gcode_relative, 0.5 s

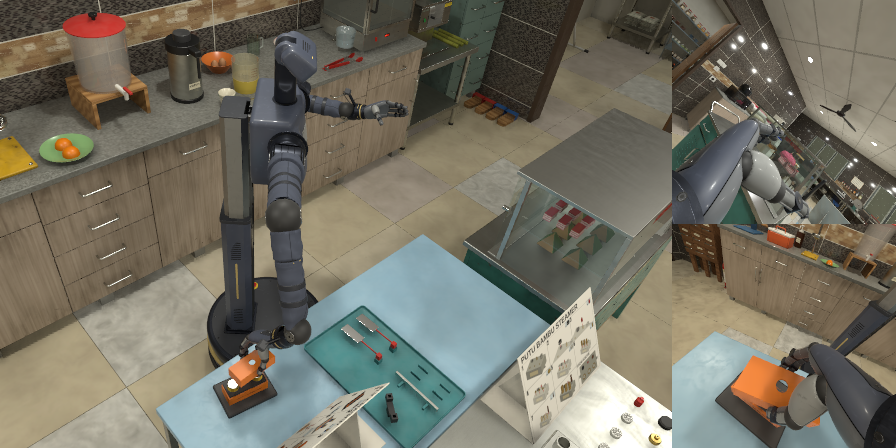R 7 -674 913, -22 -25 -94, -68 73 -3, 50, tips 14 11 125, 24 76 125, 7 76 125, -9 41 58, -20 38 54. L 463 314 1170, 50 -86 8, -80 -50 -33, 96, tips 15 12 123, 21 -106 124, 4 -106 125, -13 -107 122, -28 -104 102. Base. Camera 115 -1612 2308, 7 74 -67, 100 -1 9

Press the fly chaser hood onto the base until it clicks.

T1 G91 G1 X-18.7 Y-10.4 Z-21.1 A0.8 B0.5 C-11.3 S35.5
